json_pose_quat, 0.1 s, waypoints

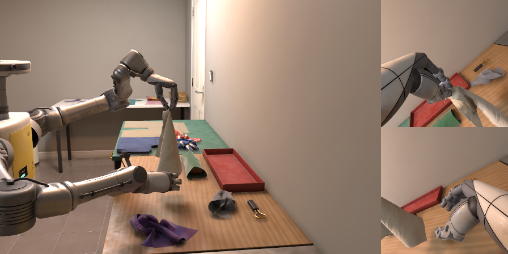R 643 -138 132, 18 92 -36, 98 -19 0, 48, tips 13 19 134, 25 83 136, 7 83 135, -12 84 131. L 676 70 354, 20 -3 -98, -96 17 -20, 0, tips 17 -43 134, 26 -55 135, 9 -52 136, -12 -51 132. Base. Camera 601 -1314 571, 11 97 -21, 99 -11 1
{"right": {"position": [0.643, -0.138, 0.132], "rotation": [0.360, -0.635, -0.524, -0.439], "gripper": 0.048, "thumb": [0.013, 0.019, 0.134], "index": [0.025, 0.083, 0.136], "middle": [0.007, 0.083, 0.135], "ring": [-0.012, 0.084, 0.131]}, "left": {"position": [0.676, 0.070, 0.354], "rotation": [0.067, -0.640, 0.762, -0.076], "gripper": 0.000, "thumb": [0.017, -0.043, 0.134], "index": [0.026, -0.055, 0.135], "middle": [0.009, -0.052, 0.136], "ring": [-0.012, -0.051, 0.132]}, "base": [0.000, 0.000, 0.000]}

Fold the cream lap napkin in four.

{"right": {"position": [0.643, -0.137, 0.132], "rotation": [0.361, -0.635, -0.521, -0.441], "index": [0.025, 0.082, 0.136]}, "left": {"position": [0.676, 0.070, 0.359], "rotation": [0.069, -0.639, 0.762, -0.077], "thumb": [0.021, -0.075, 0.119], "index": [0.021, -0.038, 0.127], "middle": [0.006, -0.042, 0.130], "ring": [-0.012, -0.052, 0.132]}, "base": [0.000, -0.001, 0.000]}
